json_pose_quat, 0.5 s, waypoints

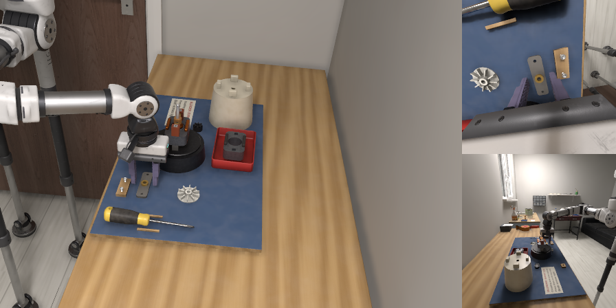R 639 -127 35, 0 -1 -100, -94 -33 0, 42. Base. Camera 1122 -900 827, -26 75 -61, 92 38 8
{"arm": {"position": [0.639, -0.127, 0.035], "rotation": [0.003, 0.817, -0.577, 0.002], "gripper": 0.042}, "base": [0.000, 0.000, 0.000]}

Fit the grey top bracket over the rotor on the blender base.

{"arm": {"position": [0.638, -0.128, 0.023], "gripper": 0.002}}
